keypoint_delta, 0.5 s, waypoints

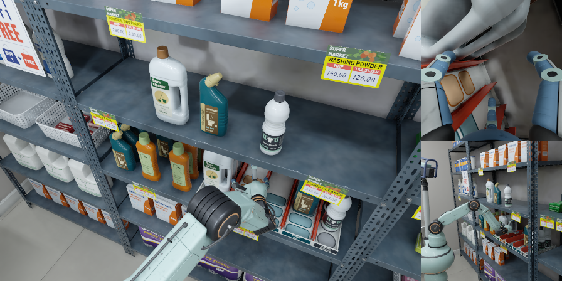R 160 940 795, -5 17 98, 86 -50 13, 135, tips 0 -77 146, 65 37 147, -65 37 147. Base. Camera 1071, 0 69 72, 100 0 0

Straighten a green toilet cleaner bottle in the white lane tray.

R504499494496502501504498500t500500499i500500500m500500500 B500499500
